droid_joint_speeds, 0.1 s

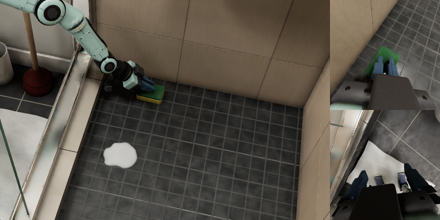R joints -39 67 -27 102 1 10 25, 298 0 313, 0 0 -100, 0 -100 0, 94. L joints 70 94 28 37 -1 -18 -25, 188 716 153, 31 64 -70, 90 -43 0, 14. Torso joints 18. Camera 1151 -13 1766, -43 37 -82, 55 83 8

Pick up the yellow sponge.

[0.00, 0.00, 0.00, 0.00, 0.00, 0.00, 0.00, 0.00, -0.09, 0.11, -0.06, -0.27, 0.16, 0.20, -0.05, 0.85, 0.000]
